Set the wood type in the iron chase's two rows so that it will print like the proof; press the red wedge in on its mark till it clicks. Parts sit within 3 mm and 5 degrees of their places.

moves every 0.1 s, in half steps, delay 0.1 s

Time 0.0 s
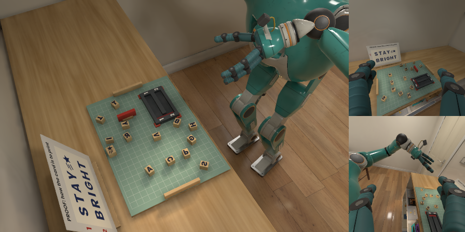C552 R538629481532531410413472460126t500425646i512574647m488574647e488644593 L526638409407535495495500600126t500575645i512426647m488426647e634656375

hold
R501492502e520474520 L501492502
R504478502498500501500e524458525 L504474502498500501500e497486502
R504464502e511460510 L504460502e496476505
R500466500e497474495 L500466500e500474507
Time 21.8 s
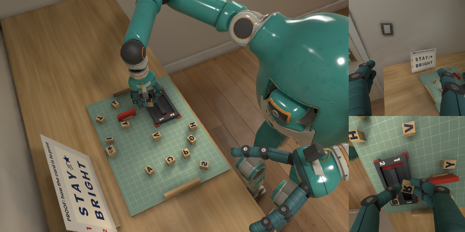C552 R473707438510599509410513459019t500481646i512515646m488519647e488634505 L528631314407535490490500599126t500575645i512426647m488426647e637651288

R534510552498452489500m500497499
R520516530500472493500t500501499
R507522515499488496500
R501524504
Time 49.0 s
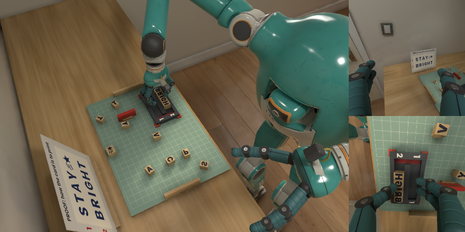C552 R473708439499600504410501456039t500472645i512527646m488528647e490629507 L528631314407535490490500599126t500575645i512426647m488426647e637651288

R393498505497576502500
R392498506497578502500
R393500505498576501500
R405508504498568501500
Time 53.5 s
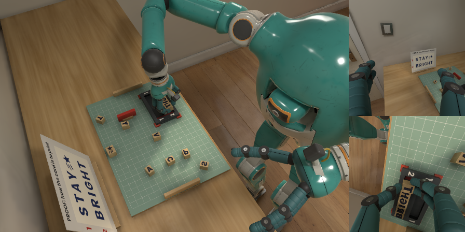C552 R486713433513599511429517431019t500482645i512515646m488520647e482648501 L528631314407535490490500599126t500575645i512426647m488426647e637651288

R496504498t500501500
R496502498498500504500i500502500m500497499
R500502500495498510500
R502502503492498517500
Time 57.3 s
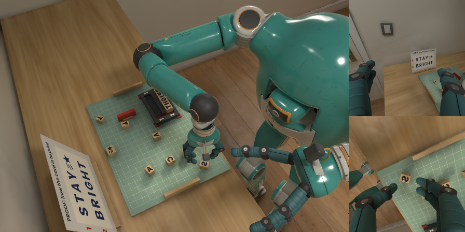C552 R514711376500600502400500493039t500471646i512527647m488527647e474664436 L528631314407535490489500599126t500575645i512426647m488426647e637651288

R501504497
hold
R500500500
hold
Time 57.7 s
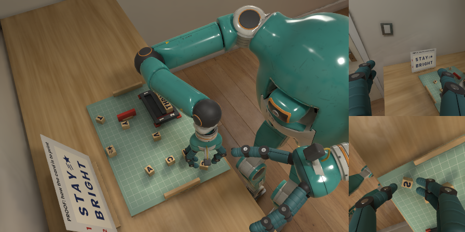C552 R515712375499600501400499494039t500471646i512527647m488527647e474664436 L528631314407535490490500599126t500575645i512426647m488426647e637651288

hold
R500512500t500505500i500495500m500495500
R499524503500502500500t500506500i500494500m500494500
R501528502t500506500i500494500m500494500
R500522500t500506500i500494500m500494500
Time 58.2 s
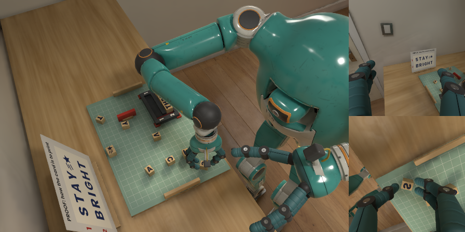C552 R515716375499600501400499495028t500477646i512522647m488522647e474667437 L528631314407535490490500599126t500575645i512426647m488426647e637651288

R500514500t500503499i500498499m500497499
R500506500t500508497i500494498m500493498
Rt500503499i500497499m500497499
Rt500508498i500494499m500493498
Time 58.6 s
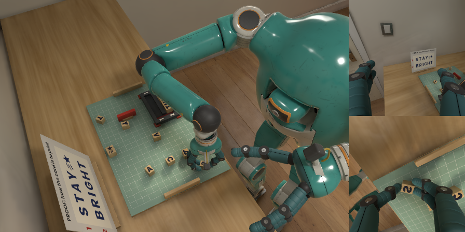C552 R515718375499600501400499495020t500481645i512517646m488519646e474668437 L528631314407535490490500599126t500575645i512426647m488426647e637651288

R500488500t500513495i500491497m500488496
R499476503t500514495i500491497m500487496
R490464514500496500500t500511496i500495498m500488496
R479458530501492497500t500508498i500500501m500489497
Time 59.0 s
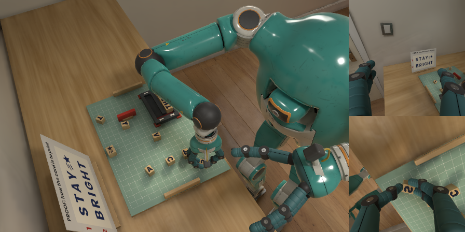C552 R514713376499600501400499494014t500484644i512510643m488520647e473665438 L528631314407535490490500599126t500575645i512426647m488426647e637651288

R462460558502484496500t500505499i500503502m500491498
R445472584504476495500t500503499i500504502m500492498
R435486597503472493500t500501499i500504501m500493498
R429496603505472492500t500500499i500504501m500494498
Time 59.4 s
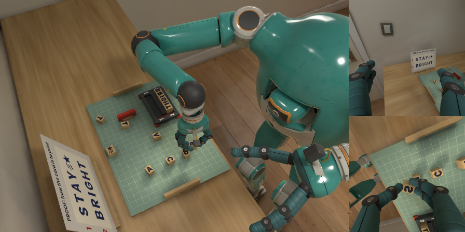C552 R503707393503600503402503478017t500483645i512513645m488520647e470659458 L528631314407535490490500599126t500575645i512426647m488426647e637651288

R427500605505470492500t500500501m500495498
R427500605503470493500m500496499e525448630
R430500605503470493500t500504499i500499500m500494498e535436620
R428498606503468493500i500499500m500495499
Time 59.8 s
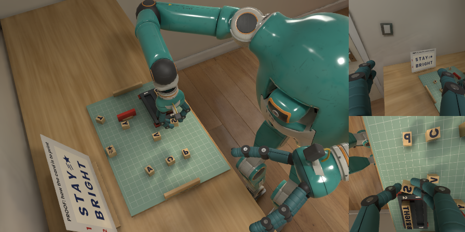C552 R488707416508599507410510458019t500481646i512515646m488519647e475648487 L528631314407535490490500599126t500575645i512426647m488426647e637651288

R427498605503468493500
R428498602503470493500t500502499i500501500m500496499
R434500593503472493500t500501500
R444502582501476494500m500496499
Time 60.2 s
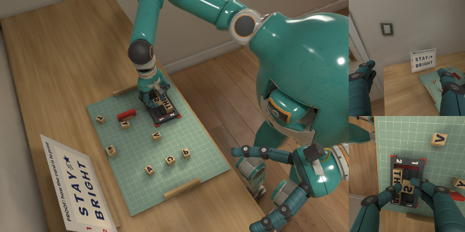C552 R473707439512599511422516439019t500481645i512515646m488519647e486634504 L528631314407535490490500599126t500575645i512426647m488426647e637651288

R461510557502484496500i500501500
R475518535501490497500
R488524515502494499500m500497499
R498522504
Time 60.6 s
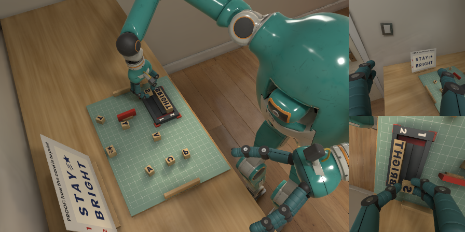C552 R467710448514598512428519433020t500481646i512516646m488519647e489631506 L528631314407535490490500599126t500575645i512426647m488426647e637651288

R502514499
R502504499498500501500i500501501
R500500500
hold
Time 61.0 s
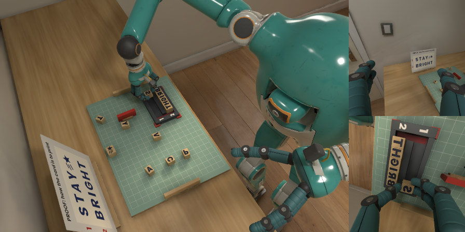C552 R467712448514598512429518433020t500481646i512517647m488519647e489632506 L528631314407535490490500599126t500575645i512426647m488426647e637651288

hold
R498506504501500497500t500501500
R496510505501498494500
R495510503499498496500
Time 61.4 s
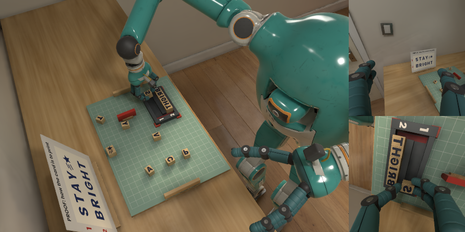C552 R467713449516598513429520432021t500480646i512517647m488519647e489632506 L528631314407535490490500599126t500575645i512426647m488426647e637651288

R496506501t500502499m500498500
R497504499
R499502498499500503500
R500502500495500510500
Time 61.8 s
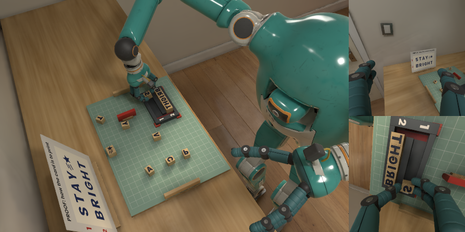C552 R466714449516598512430520432021t500481646i512517647m488519647e488633506 L528631314407535490490500599126t500575645i512426647m488426647e637651288

R502502503491500515500
R503502505493500514500
R502504503497500509500
R499506503498500504500
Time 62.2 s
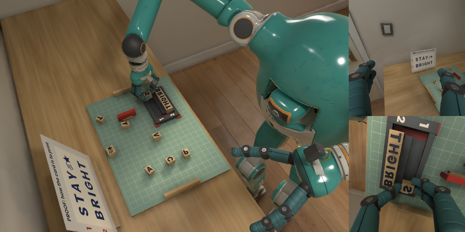C552 R467715449506600507428509431021t500480646i512517647m488519647e492628508 L528631314407535490490500599126t500575645i512426647m488426647e637651288

R498504504
R499504503
hold
R500502500
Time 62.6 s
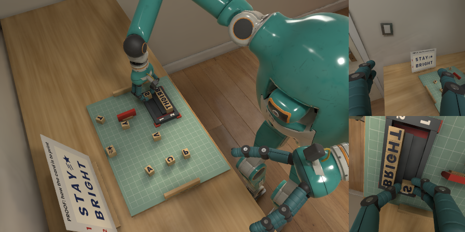C552 R467716450506600507428509431021t500480646i512517647m488519647e492627508 L528631314407535490490500599126t500575645i512426647m488426647e637651288

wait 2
Rt500501500m500499500
R497500499t500501500m500500501
Rt500498500i500502500m500502500
R499496498t500497500i500503500m500503500
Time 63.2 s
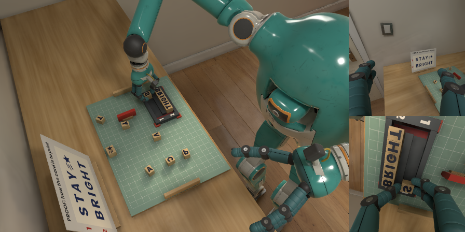C552 R466715450506600507428509431021t500480646i512517647m488519647e492627508 L528631314407535490490500599126t500575645i512426647m488426647e637651288

R499488498t500496500i500505500m500505500
R500480500t500493500i500509500m500508500
R500472500
R499470498500498500500m500504499
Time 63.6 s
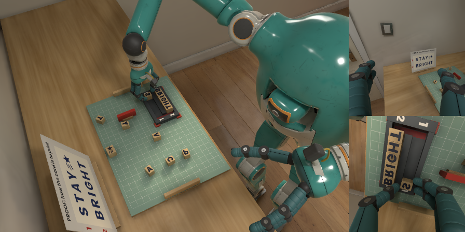C552 R466712450506600507428509431034t500474646i512524647m488525647e493625508 L528631314407535490490500599126t500575645i512426647m488426647e637651288

R492478495500488500500
R482488490500474500500
R466496481501450497500
R453498471501426497500
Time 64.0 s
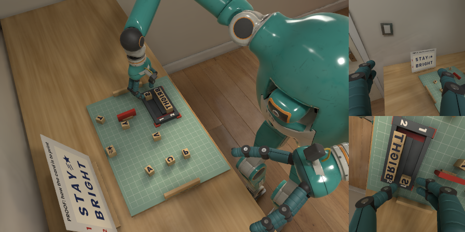C552 R463708448505600507439509421039t500471646i512527647m488528647e491628507 L528631314407535490490500599126t500575645i512426647m488426647e637651288

R445500467499414498500
R441500464499406498500
R441500464499404498500e465544461
R441502464498406497500
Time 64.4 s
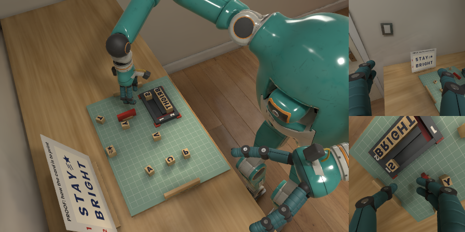C552 R451708441503600509500509400039t500471646i512528647m488528647e483640500 L528631314407535490490500599126t500575645i512426647m488426647e637651288

R438500464496404498500
R439500465494404499500
R440500467494404499500
R439502465494404499500
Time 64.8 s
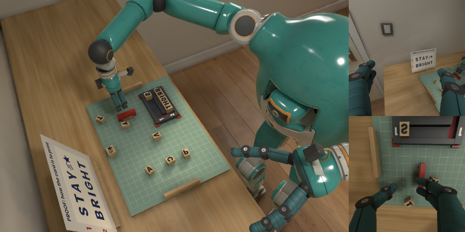C552 R437708433500600506566505425039t500471646i512528647m488528647e477648491 L528631314407535490490500599126t500575645i512426647m488426647e637651288

R446506468494414499500
R453512471494424499500
R466518481496446501500
R479520490498468501500
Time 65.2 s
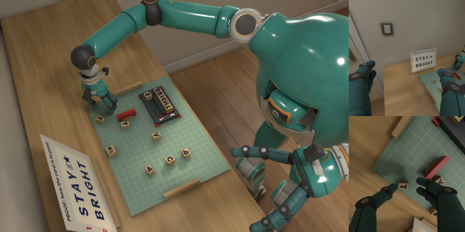C552 R426710426501600502597500476039t500471646i512528647m488528647e474653483 L528631314407535490489500599126t500575645i512426647m488426647e637651288

R491512497498486501500
hold
hold
hold
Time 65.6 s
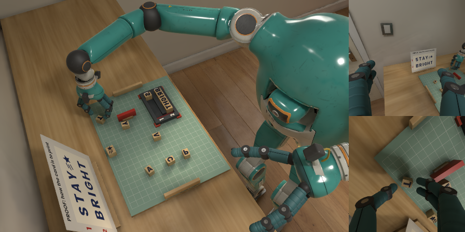C552 R424712425500600501599500486039t500471646i512528647m488528647e473654482 L528631314407535490490500599126t500575645i512426647m488426647e637651288

hold
R500512500t500506499i500494499m500492500
R500524500m500490500
R500528500501502502500t500506500i500495500m500495500
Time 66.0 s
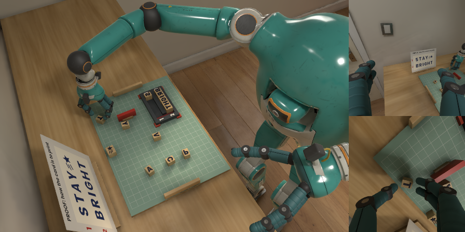C552 R425715426500600501599500486031t500475645i512524646m488522647e473655482 L528631314407535490490500599126t500575645i512426647m488426647e637651288

R498524501t500505500i500496500m500496500
R500514500500500500500t500504500i500496500
Rt500502499i500498499
Rt500508497i500495498m500493498
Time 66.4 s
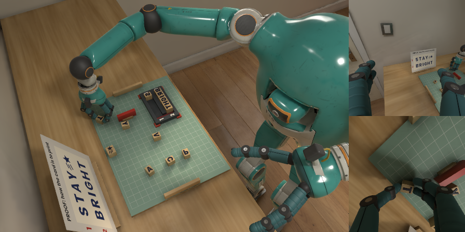C552 R425718425500600501599500485023t500480645i512519646m488519647e473657482 L528631314407535490490500599126t500575645i512426647m488426647e637651288

Rt500513495i500491497m500488496
R498490501t500514494i500490497m500487495
R501476502500502500500t500513495i500492498m500485495
R509462503502512499500t500511496i500496499e502476506
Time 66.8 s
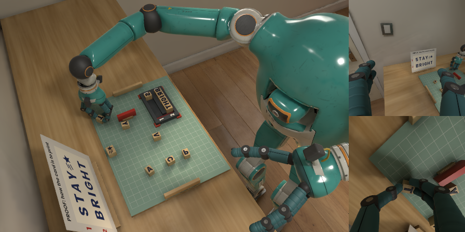C552 R424716426500600501599501484014t500484643i512510643m488520647e474656482 L528631314407535490490500599126t500575645i512426647m488426647e637651288

R519456507503526498500t500509497i500499500
R535460513502550496500t500508498i500501501m500487496
R551472519504574495500t500506498i500503501m500489496
R561486525507586496500t500505499i500503501m500490497
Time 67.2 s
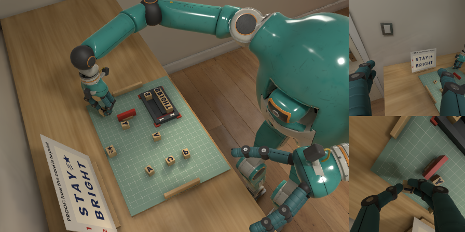C552 R432707428502600503587500450014t500484644i512510644m488520647e475650487 L528631314407535490490500599126t500575645i512426647m488426647e637651288

R565496527509592496500t500502499i500504501m500491497
R565500527509596496500t500501500i500504502m500492498
R564500525509596496500t500501500i500504501m500493498
R565500527511596498500t500503500i500502501m500492498
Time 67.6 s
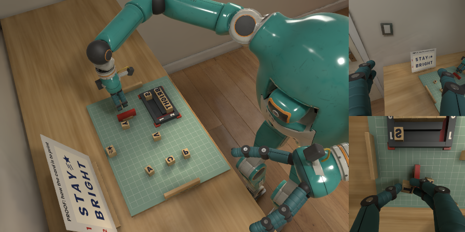C552 R446707434507599507534505406019t500481645i512515645m488519647e479645495 L528631314407535490490500599126t500575645i512426647m488426647e637651288

R565500527512596500500t500504499m500493498
R565500527514596500500i500499500
R564500525513594501500t500504499i500500501
R559502524513586501500t500503499i500501500m500495499
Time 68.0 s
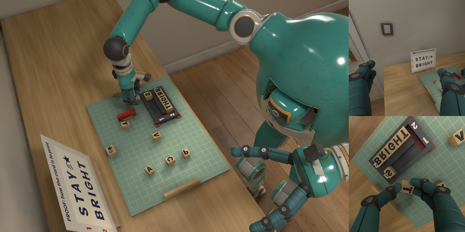C552 R461707440511599510464514408019t500481646i512515646m488518647e484638502 L528631314407535490490500599126t500575645i512426647m488426647e637651288

R552502521513574501500t500502499
R535508513508554502500i500502500m500496499
R519516507506532501500t500501500
R509522503t500502500
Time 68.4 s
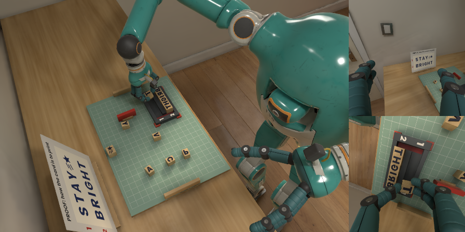C552 R469709443514598512430518431020t500480646i512517646m488518647e487634505 L528631314407535490490500599126t500575645i512426647m488426647e637651288

R503524501500504500500t500504499i500499500m500494498
hold
R500504500m500495499
Rt500503499i500501500m500496499
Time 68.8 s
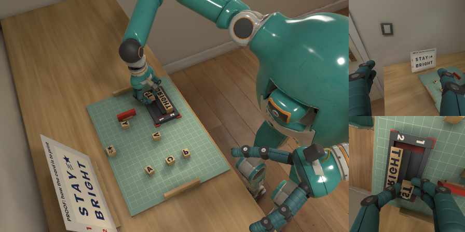C552 R470712444514598512428519433020t500480646i512516646m488518647e487635504 L528631314407535490490500599126t500575645i512426647m488426647e637651288

Rt500502499
Rm500496499
hold
Rt500504499i500499500m500495499
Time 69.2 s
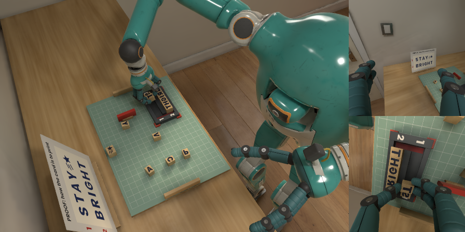C552 R470712443514598512428518433021t500480646i512517646m488518647e487635504 L528631314407535490490500599126t500575645i512426647m488426647e637651288

Rt500505499i500498500m500494498
R500502500t500506499m500493498
R498506504499498498500t500505499m500494498
R496510505t500503499m500495498
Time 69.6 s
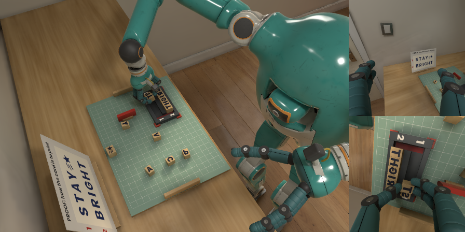C552 R469713444515598512429519432019t500481646i512516646m488519647e487635505 L528631314407535490490500599126t500575645i512426647m488426647e637651288

R497508502t500502499i500501500
R497506499t500501499i500502500
R497504499m500496499
R497502499499500503500
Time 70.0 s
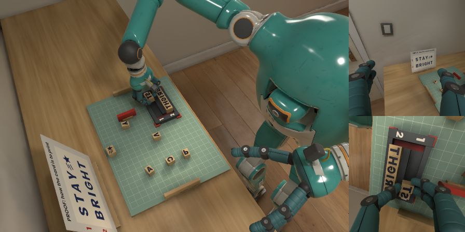C552 R469714444515598512429519432021t500480646i512517646m488518647e487636504 L528631314407535490490500599126t500575645i512426647m488426647e637651288

R500500500495500510500t500504499i500499500m500495499
R502502503491500515500t500507498i500497499m500493498
R503504505493500514500t500508498
R501504504495500508500t500506498
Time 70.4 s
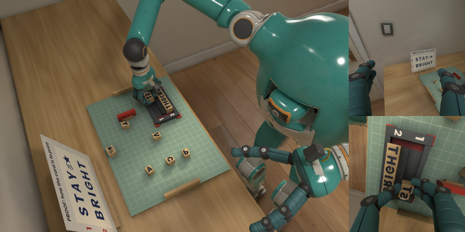C552 R469714444506600507428509431019t500481645i512515645m488518647e490631507 L528631314407535490490500599126t500575645i512426647m488426647e637651288

R499504503498500504500t500504498i500500501m500494498
R498504504t500503499i500501501m500495499
R499506503t500502500i500502501
hold
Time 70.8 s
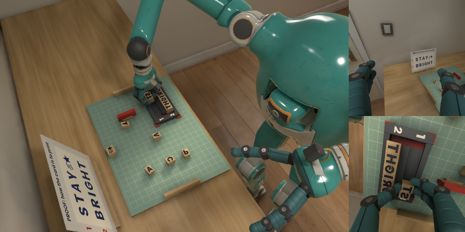C552 R469715445504600506428507431020t500480646i512516646m488518647e491630507 L528631314407535490490500599126t500575645i512426647m488426647e637651288

R500502500m500496498
Rt500502499i500501500m500497499
Ri500502500
hold
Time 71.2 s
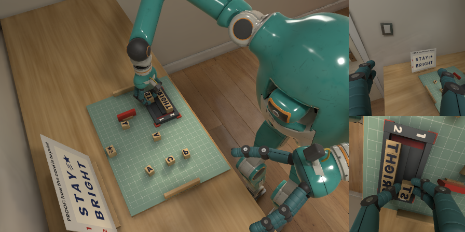C552 R469716445504600506428507431021t500480646i512517646m488518647e491630507 L528631314407535490490500599126t500575645i512426647m488426647e637651288

Ri500501500m500498499
Rt500501500i500499500m500499500
R497500499t500499500i500499500m500501500
R497498499t500498500i500501500m500502500
R497496499t500496500i500504500m500504500
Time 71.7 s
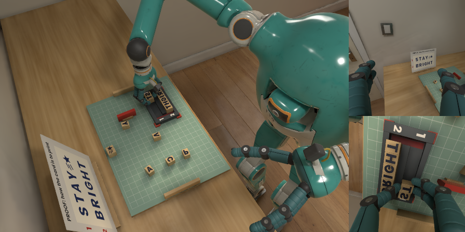C552 R468716445504600506428507431023t500478646i512517646m488519647e490630507 L528631314407535490490500599126t500575645i512426647m488426647e637651288

R499488498t500496500i500505500m500505500
R500480500t500493500i500508500m500507500
R500472500t500495500
R501468497
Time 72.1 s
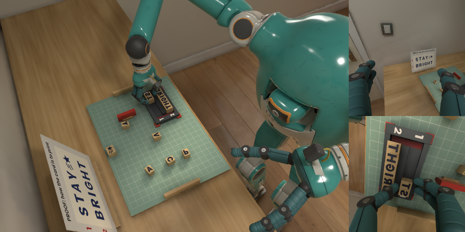C552 R468711445504600506428507431036t500472646i512525646m488526647e491628507 L528631314407535490490500599126t500575645i512426647m488426647e637651288

R502476484500508500500
R503488465500520500500
R503498431501538502500e453564464
R504502400501554502500e435584433
